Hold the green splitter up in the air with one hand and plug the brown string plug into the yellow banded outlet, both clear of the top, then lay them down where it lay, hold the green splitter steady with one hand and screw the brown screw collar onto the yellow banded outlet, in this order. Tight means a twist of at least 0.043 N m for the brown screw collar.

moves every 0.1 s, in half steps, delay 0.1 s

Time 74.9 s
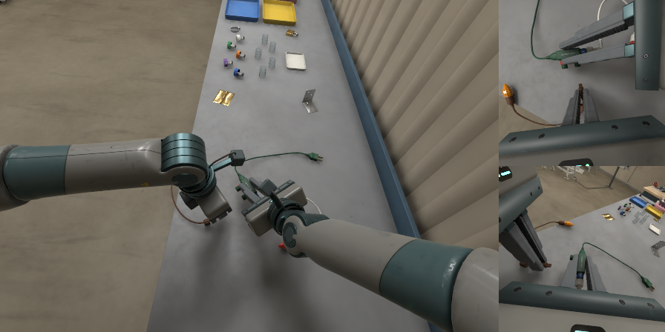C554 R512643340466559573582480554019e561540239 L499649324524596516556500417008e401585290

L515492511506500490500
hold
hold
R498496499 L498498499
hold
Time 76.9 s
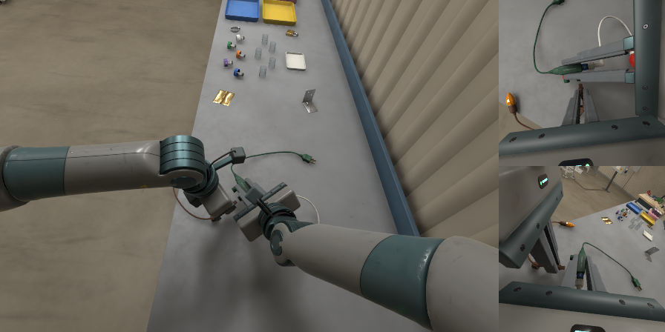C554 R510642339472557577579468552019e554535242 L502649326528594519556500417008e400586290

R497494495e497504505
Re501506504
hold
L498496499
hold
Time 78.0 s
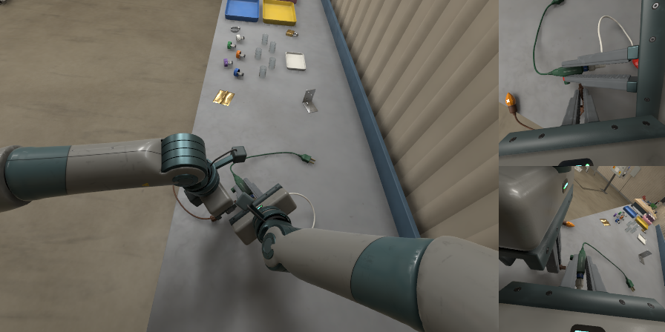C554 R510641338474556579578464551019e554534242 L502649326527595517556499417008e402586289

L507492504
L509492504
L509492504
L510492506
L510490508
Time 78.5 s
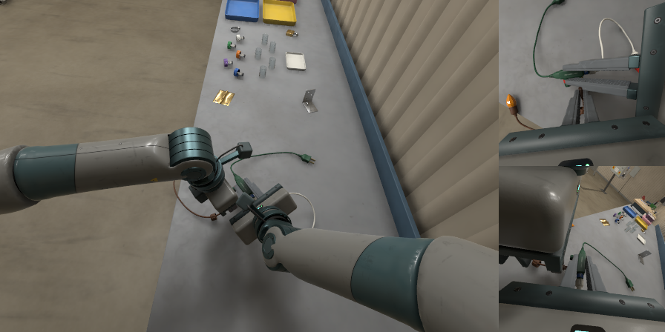C554 R510641338474556579578463551019e554534242 L504648327526595516556499417008e405585289

L512490507
L512490509
L514488509
L516488509
L519488510
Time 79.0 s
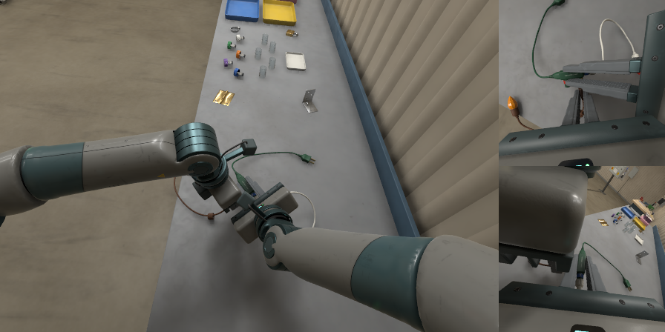C554 R511640339475555580577462550019e553534242 L505647328524596515556499417008e409585287

L519486510
L517486510
hold
hold
R498498499500500500500 L497498497500500500500
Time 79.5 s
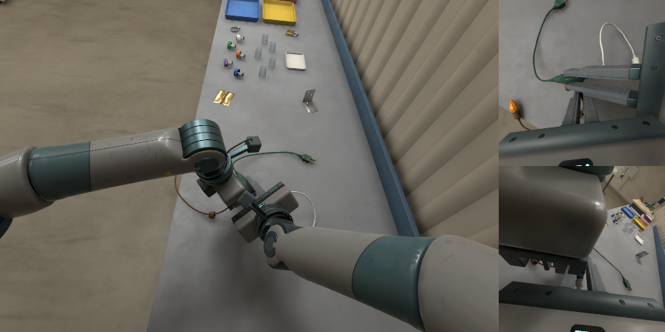C554 R511640340475555580577462551019e554534242 L507646329524596516556499417008e411585287

L497496497501500498500
hold
L499496496501500498500
hold
hold
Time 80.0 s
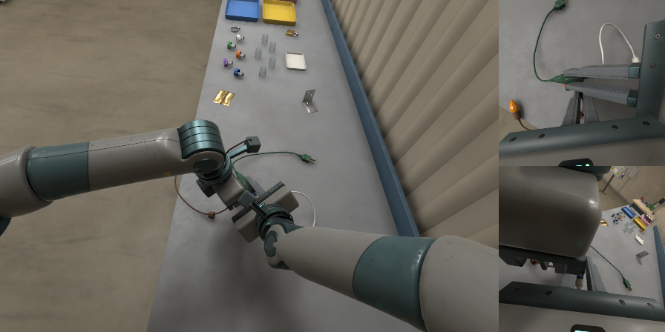C554 R511640339475555579577462551019e554534242 L507646329525595516556500417008e410585287

hold
R498496499 L497496497501500498500
L495498495
hold
L492500494
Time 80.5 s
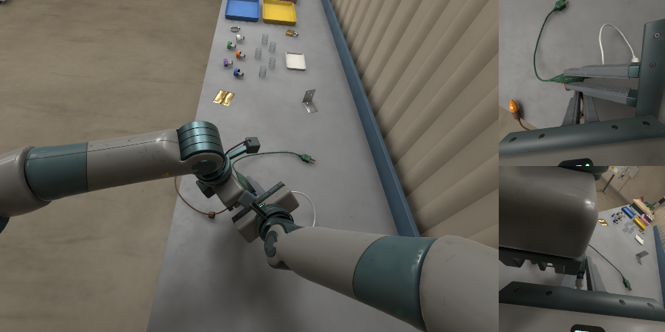C554 R511640339475555579577462551019e554534242 L506646329526595517556500417008e409585287

hold
L492500494
hold
L495500495500500500500
hold
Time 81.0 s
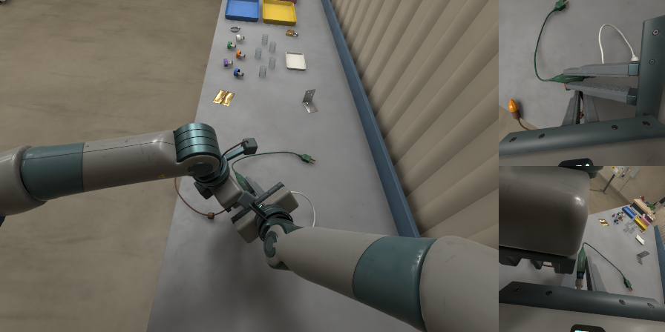C554 R511640339475556579577463551019e554534242 L506647329526595517556499417008e408585288

hold
hold
L500496498498500500514
L500494500500500500500
L495492497509500488500
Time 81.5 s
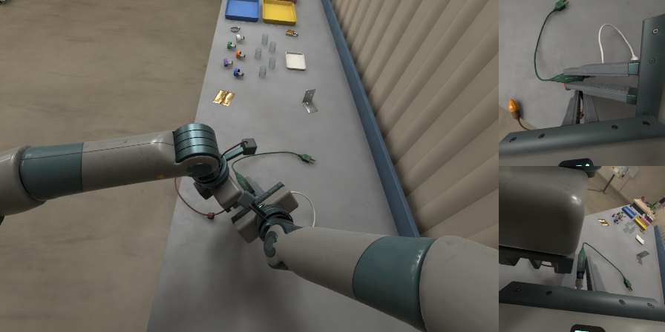C554 R511640339475555579578462551019e554534242 L506647329527595517556499417022e408585288

L488486493519500475500
L481476488526500461500
R500498500 L480468486528502454500
R516502507497500505500 L483468488526512453500
R537508516493500512500 L486474491521524456500
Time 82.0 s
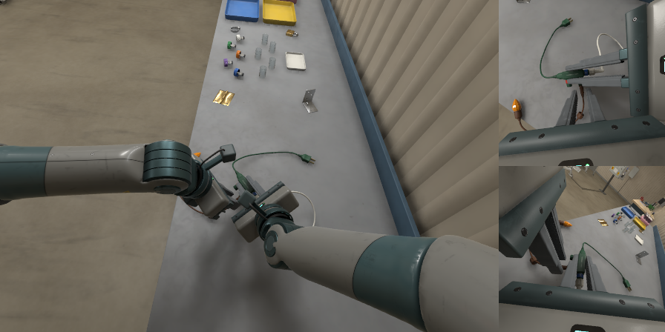C554 R511640340475555580577462551019e555535242 L504643328546583531556500417022e386586293

R554514522490500519500 L487484499514538464500
R564516526489500521500e586574472 L488494503509546469500
R568516527487500522500e584582472 L487498505508550472500
R566514528486500520500 L485498506507552470500
R568516527486500520500 L483496506509552469500
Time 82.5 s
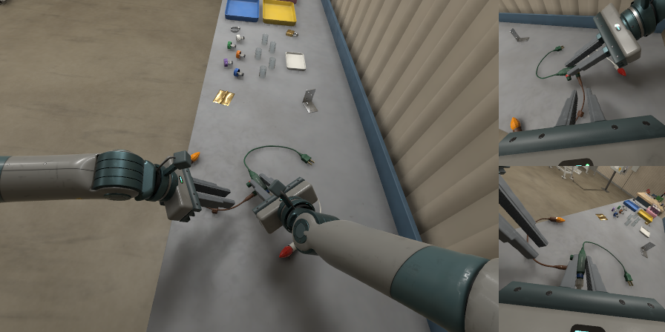C554 R521643344468557575581475553019e568546236 L502641328570568522533497406022e371597294

R568516527486500520500 L482496504510550471500
R570516529487500522500 L484496504510546473500
R570514527489502521500 L486496501507538478500
R565520524488502519500 L489498498505526485500
R556526520491502516500
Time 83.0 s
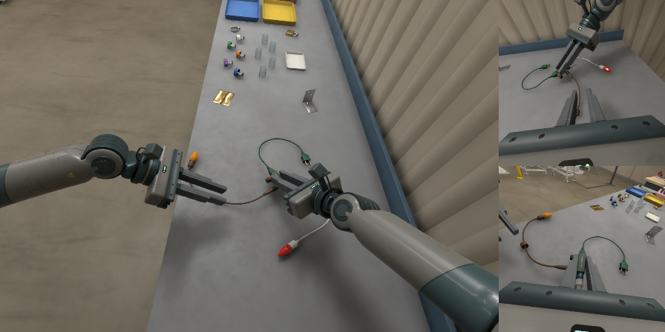C554 R537648352458560568584495555019e586573230 L498640329586551497497500400022e365619293

R536532512494500512500
R518532506
R504522501
L498496499
hold
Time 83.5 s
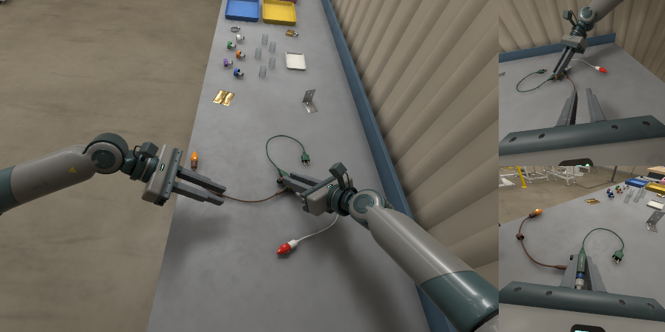C554 R544654354455559566584503555019e588583230 L498641329587549494493500400022e365620292

hold
R497498497
hold
R497498497500500500510 L497502505500502500506
R498498499500500500508 L494512518500506502500
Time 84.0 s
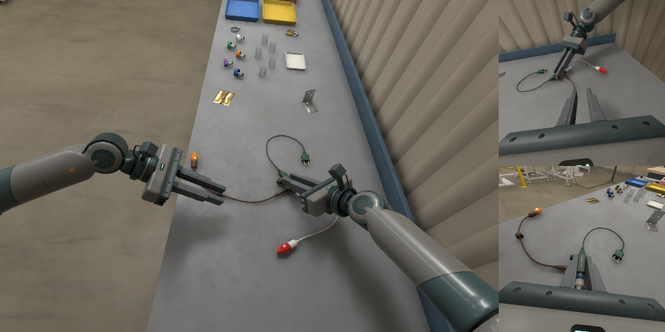C554 R543655354455559567584503555029e588583230 L498640329587549494493501400026e365620293

R499490496 L491524533500510502500
R504474491 L488536546500512502500
R510466479500500498500 L487542548500514502500
R519476467501498496500 L489548540
R522496462501498494500 L491548525500508500500
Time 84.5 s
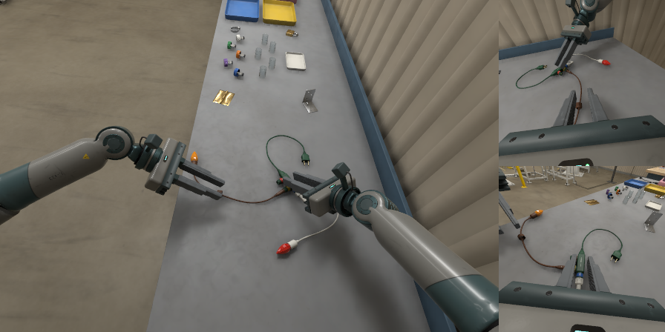C554 R545651352455560567584502555027e589580227 L496648338586550487484500401028e374624292

R517516469 L494544512
R509522484 L497532505
L498518500
hold
R498498499502500500500
